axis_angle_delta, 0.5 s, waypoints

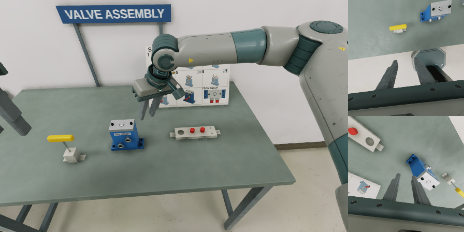R 585 48 150, 18 30 -94, -51 84 17, 33. L 407 322 296, 0 0 -100, -2 -100 0, 48. Camera 138 -7 557, 72 -7 -69, -10 -99 0

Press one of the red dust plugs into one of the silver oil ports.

right position: 1.0 -12.3 -2.7; rotation: 0.32 -0.37 0.87 40.4; gripper: 3.4
left position: 0.0 0.1 0.0
